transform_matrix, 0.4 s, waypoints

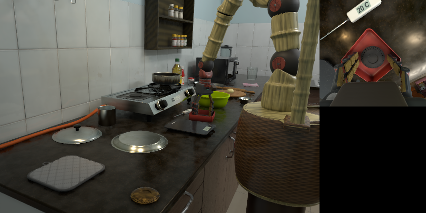R 431 -210 23, 0 1 -100, -59 -81 0, 93. Base. Camera 7 1172 425, 44 -87 -25, -89 -46 2
matrix: 0.810 -0.587 -0.005 0.431 -0.586 -0.810 0.009 -0.210 -0.009 -0.004 -1.000 0.023; gripper: 0.093
base: 0.000 0.000 0.000

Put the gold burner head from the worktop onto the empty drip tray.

matrix: 0.810 -0.586 -0.005 0.429 -0.586 -0.810 0.008 -0.197 -0.009 -0.004 -1.000 0.064; gripper: 0.094
